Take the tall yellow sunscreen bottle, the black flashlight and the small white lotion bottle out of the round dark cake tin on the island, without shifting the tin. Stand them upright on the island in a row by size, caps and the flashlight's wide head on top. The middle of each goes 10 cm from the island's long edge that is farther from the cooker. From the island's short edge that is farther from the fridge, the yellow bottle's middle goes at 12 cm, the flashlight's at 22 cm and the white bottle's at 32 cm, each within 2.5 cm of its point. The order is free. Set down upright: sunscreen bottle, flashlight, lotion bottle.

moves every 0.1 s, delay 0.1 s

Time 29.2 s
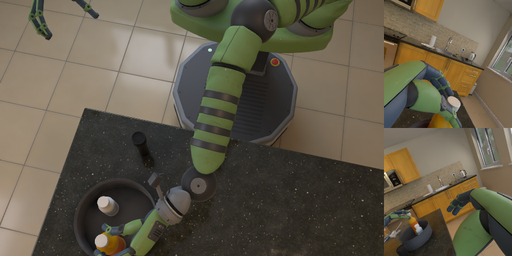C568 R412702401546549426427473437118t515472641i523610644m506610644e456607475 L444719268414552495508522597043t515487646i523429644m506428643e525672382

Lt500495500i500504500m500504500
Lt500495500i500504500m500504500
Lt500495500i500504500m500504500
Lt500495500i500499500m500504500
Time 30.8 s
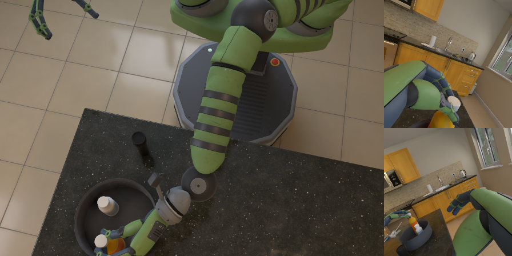C568 R412702401546549426427473437118t515472641i523610644m506610644e456607475 L444719268414552495508522597024t515476647i523434643m506440643e525672382

hold
Lt501486500
hold
L502497501i499510497
L502490501
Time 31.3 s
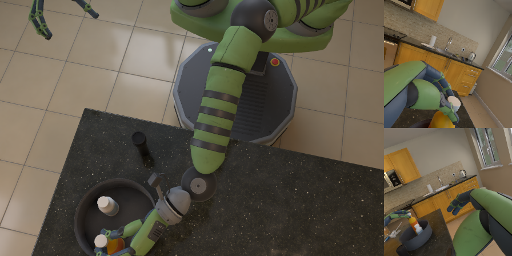C568 R412702401546549426427473437118t515472641i523610644m506610644e456607475 L444719268415552495508522597023t515475647i523434643m506441643e525672382

L504481503
L508463508e502477511
L513449515e503465519
L516439523500501500500e505454527
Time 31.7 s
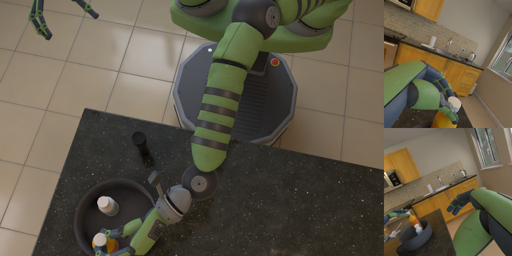C568 R412702401546549426427473436118t515472641i523610644m506610644e456607475 L445712269414552495508522597021t514475647i523435643m506442643e526666385

L518437531500502500500e508450531
L516443538500505500500
L513451544500507500500
L507464548500509500500
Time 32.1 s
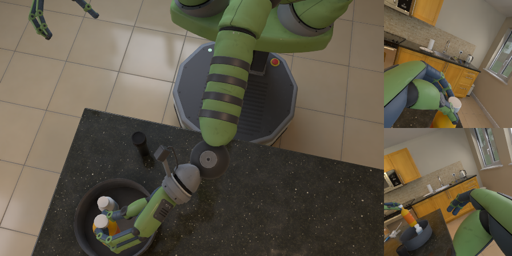C568 R412702401546549426427473436118t515472641i523610644m506610644e456608475 L449695278414551496509522597021t514475647i523435643m506442643e527653393

L501476552500510500500
L494491556500512500500t503487500i498510497e501478530
L489504560500513500500e497485530
L485516562500513500500e492492528
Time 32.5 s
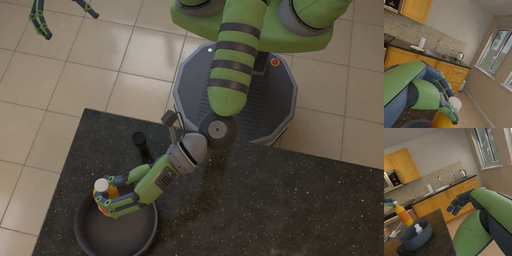C568 R412702401546549426427473436118t515472641i523610644m506610644e456607475 L449686297415552507521523595021t514475647i523435643m506442643e529641405

L482526562500512500500
L481533560500511500500
L480539558500510500500
L481543555500509500500
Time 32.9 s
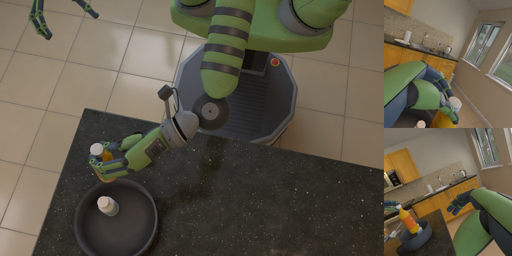C568 R412702401546549426427473436118t515472641i523610644m506610644e456607475 L443693314416552517532523592021t515474647i523434644m506442643e527640412

L482545552500508500500e481514521
L486544545e480516520
L489541538e481517519
L494532526
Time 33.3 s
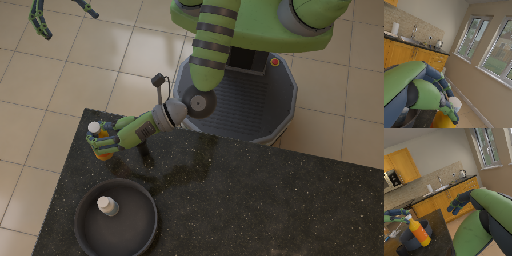C568 R412702401546549426427473436118t515472641i523610644m506610644e456607475 L436708331418552524540523589021t515474647i523434644m506442643e521643419

L497523516
L500512508
hold
hold
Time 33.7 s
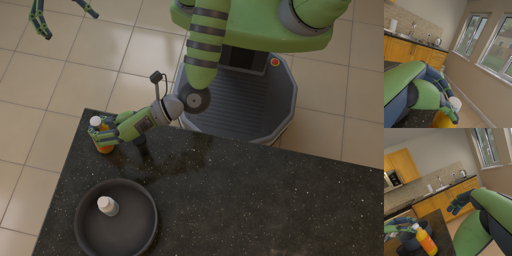C568 R412702401546549426427473437118t515472641i523610644m506610644e456607475 L434717338418552525541522589021t515474647i523434644m506442643e517647422

hold
hold
hold
L502498500501500497500
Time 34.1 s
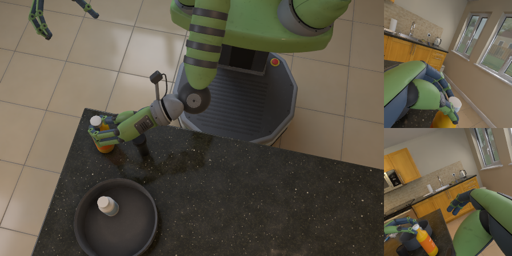C568 R412702401546549426427473437118t515472641i523610644m506610644e456607475 L434718338418552525541522588021t515474647i523434644m506442643e517647422

L504499501501500494500
L504500501501500494500
L503503501
L502505501
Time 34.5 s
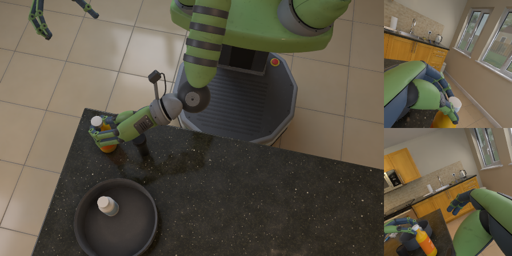C568 R412702401546549426427473437118t515472641i523610644m506610644e456607475 L434718338421555525542519589021t515474647i523434644m506442643e518646422

L501506500
hold
hold
L502498501
